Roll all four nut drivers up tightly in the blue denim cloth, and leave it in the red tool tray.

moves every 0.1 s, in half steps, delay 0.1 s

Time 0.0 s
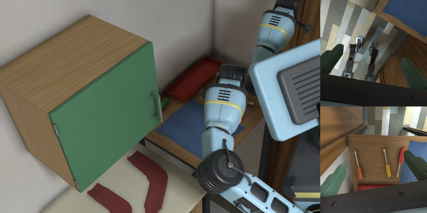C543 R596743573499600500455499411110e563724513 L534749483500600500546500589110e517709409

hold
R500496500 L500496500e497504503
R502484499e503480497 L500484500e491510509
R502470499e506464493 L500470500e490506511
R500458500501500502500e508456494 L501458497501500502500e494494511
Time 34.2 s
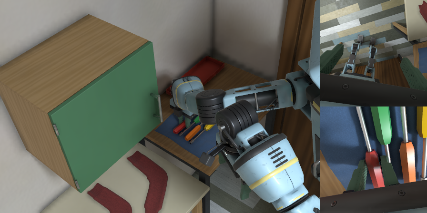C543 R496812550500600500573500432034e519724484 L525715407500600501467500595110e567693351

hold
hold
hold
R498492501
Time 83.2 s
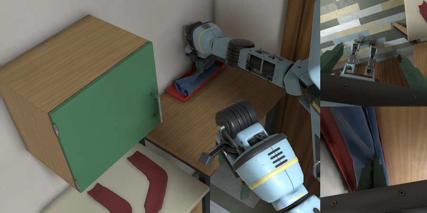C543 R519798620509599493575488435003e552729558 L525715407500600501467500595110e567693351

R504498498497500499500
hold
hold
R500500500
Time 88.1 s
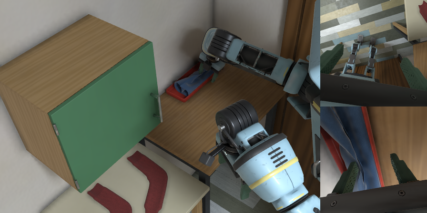C543 R525802615479596518573527437061e535706541 L525715407500600501467500595110e567693351

R484468514
R481466517499500498488
R480466518
R480466518499500498492
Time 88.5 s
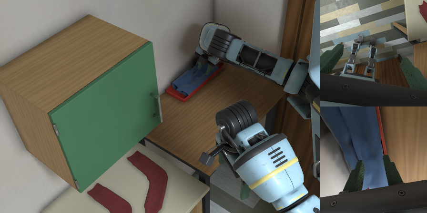C543 R521794618480596517573526437036e534705541 L525715407500600501467500595110e567693351

R481470517497500499500
R486478513
R492488506
R497496503
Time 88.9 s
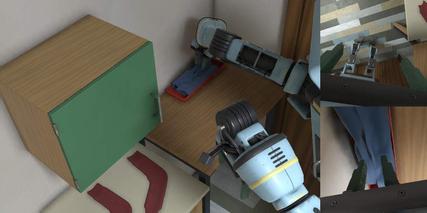C543 R518789622481597516573525437028e535706542 L525715407500600501467500595110e567693351

hold
hold
hold
R503512507
R505524515
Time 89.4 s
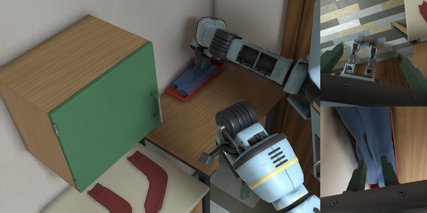C543 R517789622481597516573525437028e535706542 L525715407500600501467500595110e567693351

R506528519
R506524517
R504514509
R502504504
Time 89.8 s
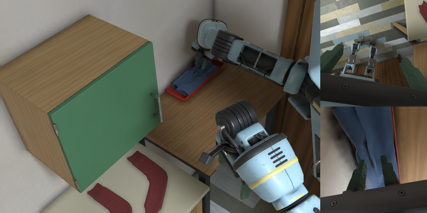C543 R519794625481597516573525437028e538710546 L525715407500600501467500595110e567693351

hold
hold
R500508500504500505497
R503516501509500509500
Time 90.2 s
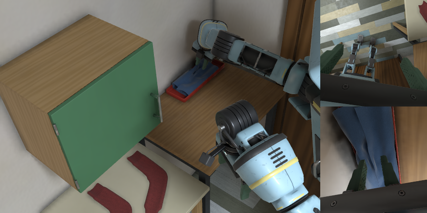C543 R519795626481597517573526437028e538711546 L525715407500600501467500595110e567693351

R503520501508500507500
R501520502504500505500
R497522503
R496520506
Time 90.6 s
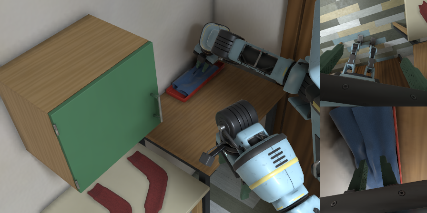C543 R519799626476595521572532438025e538710546 L525715407500600501467500595110e567693351

R496520506
R495518504
hold
hold
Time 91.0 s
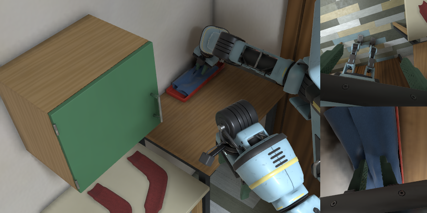C543 R518803627476595521572532438025e540714548 L525715407500600501467500595110e567693351

R500500500
hold
R500502500
R498506501498500496500
R496508502496500495500
R498506501
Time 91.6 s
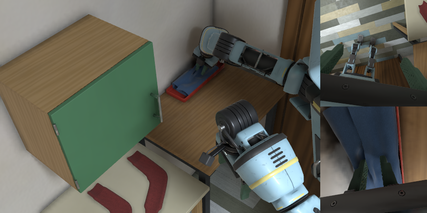C543 R518804627477595521572531438025e540715548 L525715407500600501467500595110e567693351

R500504500499500498493
R502502499500500500500
R503502497500500500490
R505500496
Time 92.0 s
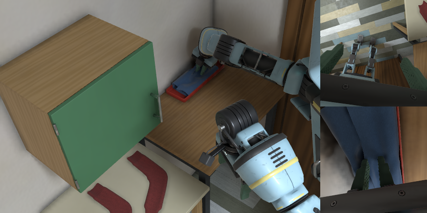C543 R518805627478596519572529438018e540717549 L525715407500600501467500595110e567693351

R503498497500500500496
R503500497
R505500496500500500495
hold
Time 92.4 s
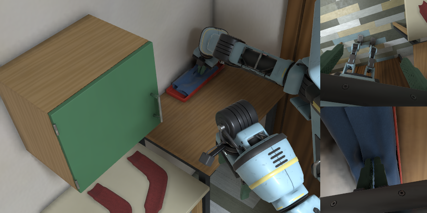C543 R519805627478596519572529437005e540716548 L525715407500600501467500595110e567693351

R502500499
R502500499
R502498499
R502496499
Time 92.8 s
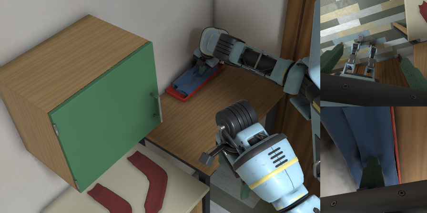C543 R519805626478596519572529437000e540715548 L525715407500600501467500595110e567693351

hold
R500496500
R500496500
hold
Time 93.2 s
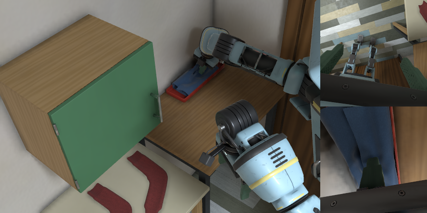C543 R519804626478596519572529438000e539715548 L525715407500600501467500595110e567693351

hold
R497494497497500497510
R496486495493500494522
R492482493491500491500
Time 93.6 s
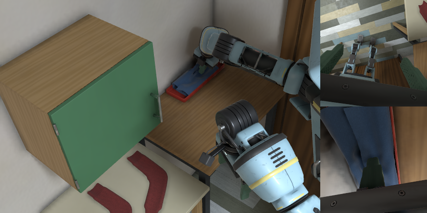C543 R519803626479596518573528437003e539715548 L525715407500600501467500595110e567693351

R491482491491500489507
R490492492491500489500
R491502495491500491500
R495514498494500492500
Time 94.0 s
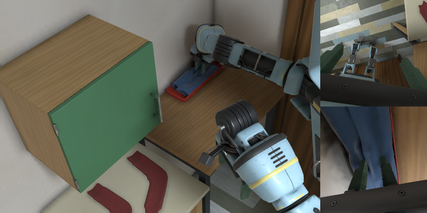C543 R517800624486598512575518436024e539716548 L525715407500600501467500595110e567693351

R498520501496500495500
R498522501
R499520503
R499516503
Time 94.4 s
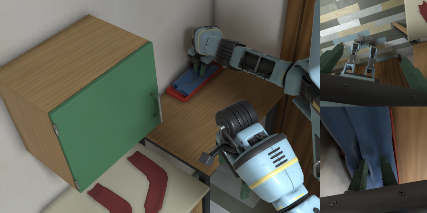C543 R517803624490599508575513435024e541722550 L525715407500600501467500595110e567693351

R501512502
hold
hold
hold
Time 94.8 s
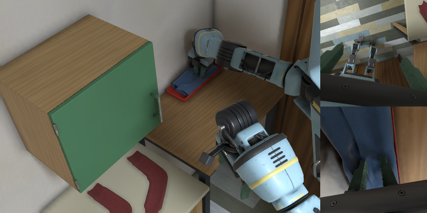C543 R517806624490599509575513435024e542724551 L525715407500600501467500595110e567693351

hold
R497506499499500498500
R499510498
R500508500
R500506500500500500493
